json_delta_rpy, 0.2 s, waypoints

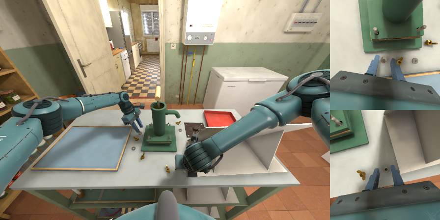R 359 -88 44, 34 -1 -94, -1 -100 1, 33. L 581 164 46, -11 -34 -94, -96 28 1, 33. Base. Camera 117 2 525, 80 1 -59, 2 -100 0

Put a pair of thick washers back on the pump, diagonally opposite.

{"right": {"position": {"x": 1.0, "y": 0.0, "z": -10.0}}, "left": {"position": {"x": 1.0, "y": 1.0, "z": -10.0}}, "base": {"forward": 0.0, "left": -0.1, "turn_left": 0.0}}
